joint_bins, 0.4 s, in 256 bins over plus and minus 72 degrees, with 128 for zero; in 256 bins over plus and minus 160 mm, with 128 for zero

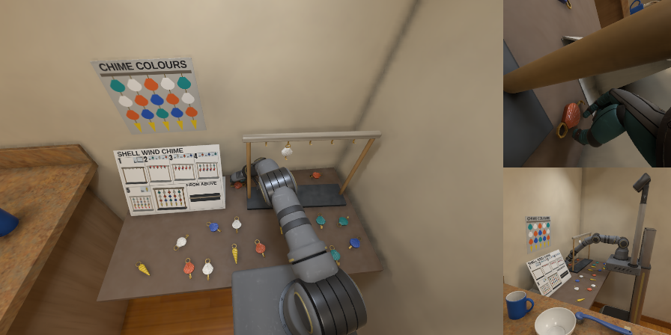R joints -11 78 -12 57 -99 -43 31, 634 147 21, 42 -1 -91, 3 100 0, 15, tips 13 20 104, 12 58 105, 5 36 62. Torso joints 590. Base. Head -7 49. Camera 18 150 819, 66 -8 -75, -12 -99 0

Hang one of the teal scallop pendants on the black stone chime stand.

127 122 127 134 128 127 128 46 128 128 128 128 128 128 128 128 128 128 128 128 128 128 128
